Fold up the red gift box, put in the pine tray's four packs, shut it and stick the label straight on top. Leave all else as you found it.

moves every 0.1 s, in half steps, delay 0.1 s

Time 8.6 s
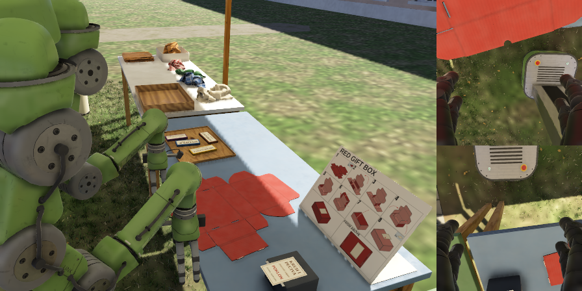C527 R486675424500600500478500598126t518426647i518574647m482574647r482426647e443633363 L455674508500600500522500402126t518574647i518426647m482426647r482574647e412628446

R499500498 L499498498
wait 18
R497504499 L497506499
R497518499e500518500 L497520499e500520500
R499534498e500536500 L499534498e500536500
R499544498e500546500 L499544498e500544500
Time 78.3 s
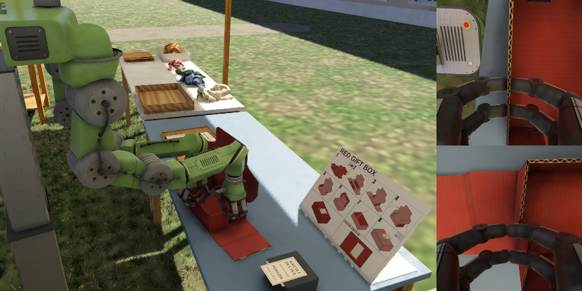C527 R522699502501600501449500586000t518491630i518504629m482506628r482493630e460629456 L486701521500600500586500551000t519506629i518492630m482492630r482506630e410644523

Rm500500501 Lt500503500i500498500m500498500r500502500
Lt500503500i500498500m500498500r500503500
Rt500501500 L500502500t500506501i500494500m500494500r500507500
Lt500511501i500489500m500489500r500513500
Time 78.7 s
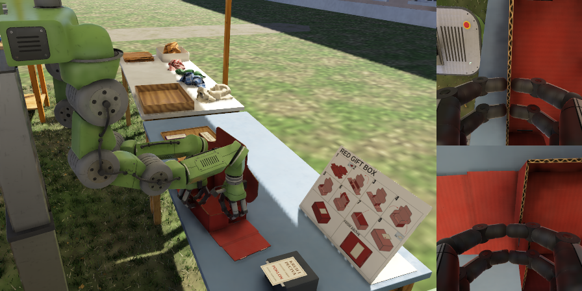C527 R522699502501600501449500586000t518491630i518504628m482506628r482493630e459630456 L486703521499600500586500551003t519509629i518490630m482490630r482508630e409644523

Ri500500501 Lt500512501i500488500m500489500r500513500
Li500492500
Rt500501499
hold
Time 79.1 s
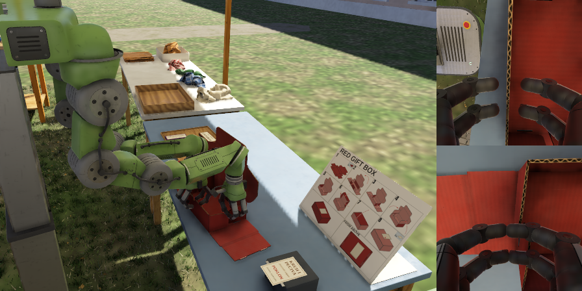C527 R522699502501600501449500586000t518491630i518504629m482506628r482493630e460629456 L486703521499600500586500551026t519521631i518479630m482479630r482521630e410644523

hold
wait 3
L498494501500498500500
L498466501498486501500
L498436507496472501500
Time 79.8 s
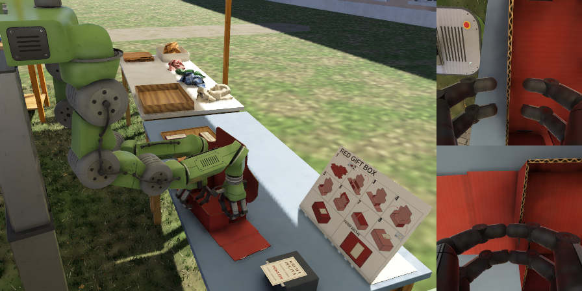C527 R522699502501600501449500586000t518491630i518504629m482506628r482493630e460629456 L486702521499600500586500552029t519523631i518478630m482478631r482523630e410644523

L488422538495458504500
L475426573495448504500
L466436595495446504500e490482525
Re501508502 L464444606496446506500e495480527
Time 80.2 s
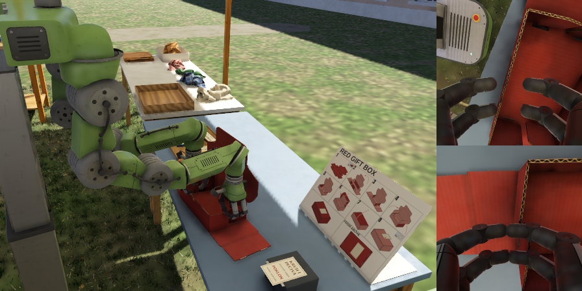C527 R522699502501600501449499586000t518491630i518504628m482506628r482493630e460629456 L483688529499600497568503573029t519523631i518478630m482478631r482523630e409640525

Re501512502 L463450611496446506500e496470529
R497514497498500501500 L462458613496446506500
L463476615495444504500
L464498619495440504500
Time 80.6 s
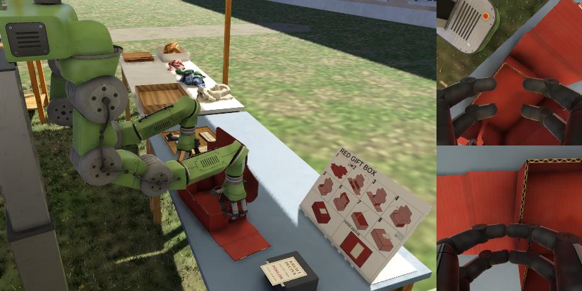C527 R522699502500600501449499586000t518491630i518504629m482506628r482493630e460630456 L476677551498600492535508593029t519523631i518478630m482478631r482523630e407635531

Rt500501500 L466516618494438502500
Re501506502 L468530618496438499500e500496540
L469538615496438499500
Rt500500499 L468540613496440499500
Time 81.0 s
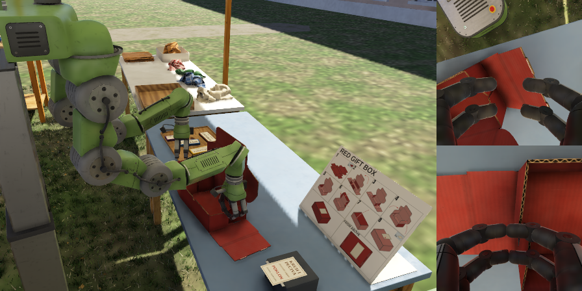C527 R522699502500600501449499586000t518491630i518504628m482506628r482493630e459631456 L469680576502599486491514599029t519523631i518478630m482478631r482523630e407633540

L471536604496446499500
L476530587497454499500
Rt500501500 L487516552500472500500
hold
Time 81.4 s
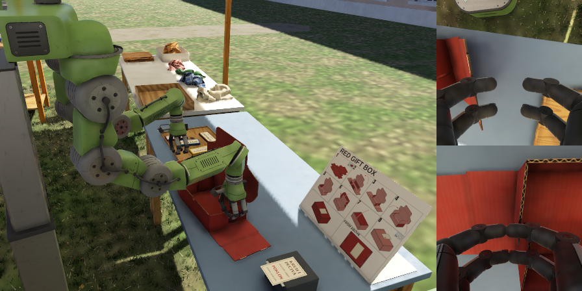C527 R522699502501600501449499586000t518490629i518504628m482506628r482493630e459631456 L464688598508598483454519587029t519523631i518478630m482478631r482523630e409632550

L500500500
hold
hold
L500498500502498499500
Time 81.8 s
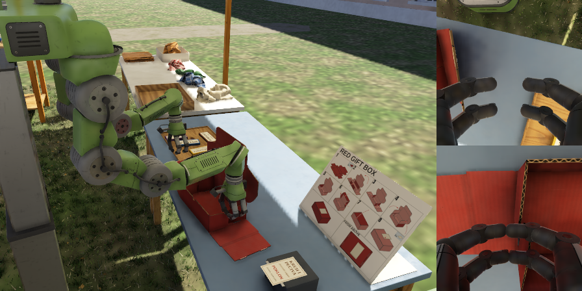C527 R522699502501600501449499586000t518490630i518504628m482506628r482493630e459631456 L463688600509598484451518585029t519523631i518478630m482478631r482523630e409632551

L500502500
Rt500502500 L500526500
L499558503
L498576505503500501500
